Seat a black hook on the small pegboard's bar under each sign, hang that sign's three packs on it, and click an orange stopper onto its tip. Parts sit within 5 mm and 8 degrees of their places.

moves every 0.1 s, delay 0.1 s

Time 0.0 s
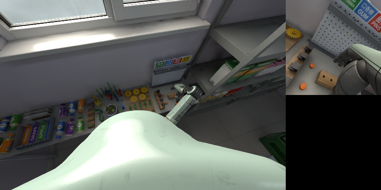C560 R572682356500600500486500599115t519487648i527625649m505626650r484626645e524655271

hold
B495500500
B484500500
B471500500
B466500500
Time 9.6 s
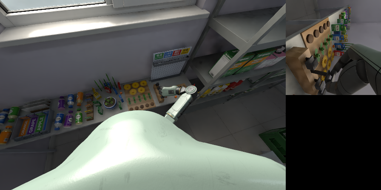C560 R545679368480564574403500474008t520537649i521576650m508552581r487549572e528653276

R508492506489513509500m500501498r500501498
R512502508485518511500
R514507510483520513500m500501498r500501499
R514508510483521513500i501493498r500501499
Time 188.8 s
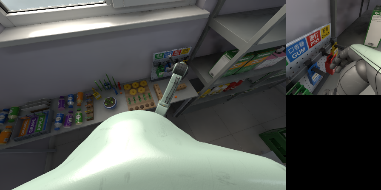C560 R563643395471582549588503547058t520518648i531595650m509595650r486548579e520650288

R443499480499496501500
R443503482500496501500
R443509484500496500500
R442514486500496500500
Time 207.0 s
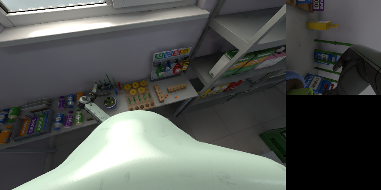C560 R418685372566559547442500582039t519516649i519595650m508552590r486549580e468654269

R516515512
R516514512
R516514511
R514513510
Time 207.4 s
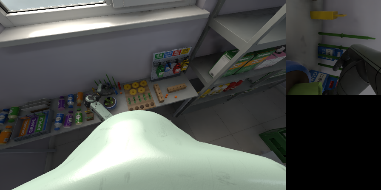C560 R425691377566559546443500582039t519516649i519595650m508552590r486549580e471655270

R511510508
R508506505
R504503503
hold
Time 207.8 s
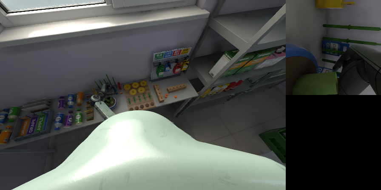C560 R430695380566559546442500582039t519516649i519595650m508552590r486549580e473655270

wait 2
Rt500504500i500497500
Rt500505500i500495500
Rt500505500
Rt500504500i500495500
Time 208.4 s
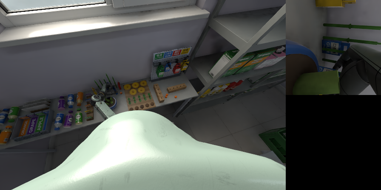C560 R430696380566559547442500582034t519519649i519593650m508552590r486549580e473655270

Ri500497500m500500499r500500499
Rt500506499i501493499m500500497r500500497
Rt501511498i502489498m500500496r500500496
Rt501512498i502488498m500500496
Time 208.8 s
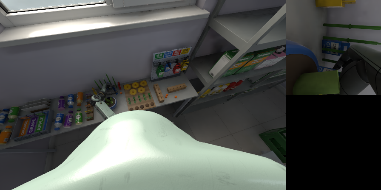C560 R430695380566559547442500582028t519523649i520589650m508552588r486549578e473655270

R500498500t501512498i501488498m500500496r500500497
R500493500m500500496r500500497
R506487498500499500500t501510499i501490499m500500496r500500497
R516482496500496500500t500509499i501491499m500500496r500501497
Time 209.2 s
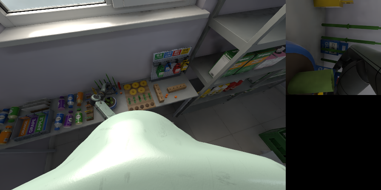C560 R430693380566559547442500582027t520524648i519588649m508552582r486549574e473655270

R529482494500493500500t500508499i501492499m500500496r500501497
R542484492500490500500t500506499i500494499m500500496r500501497
R550487491500488500500t500503500i500497500m500501498
R553488493500487500500t500502500i500498500m500501501r500501500
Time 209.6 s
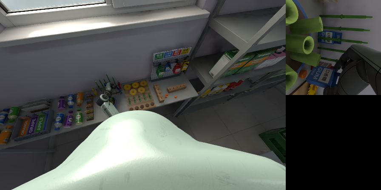C560 R444686378559559555432500573027t520524649i519588650m508552577r486550570e484659262

R553488495500487499500t500502500m500500504r500500502
R549489497501488499500t500502500i500498500m500500505r500499503
R544490499501490500500t500501500m500500505r500499504
R540491501500491500500i500499500m500500504r500499504
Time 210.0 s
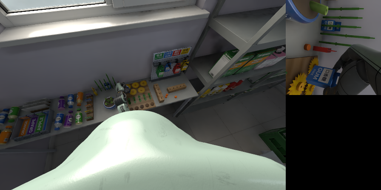C560 R466681376547559565419500559029t519523649i519589650m508553582r486549572e498662247

R538492503500491499500m500500503
R538492504500491499500m500500503r500500502
R538491504500491499500r500500502
R538491504500491500500m500500502
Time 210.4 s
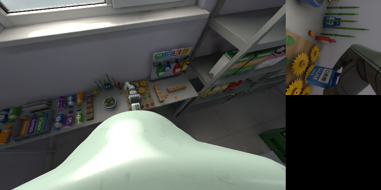C560 R483677377538559571412500547029t519523649i519589650m508553586r486549576e499662242

R540490505500490500500
R542490506500490499500t500501500r500500501
R543490506500490499500m500500501
R544490506500489500500
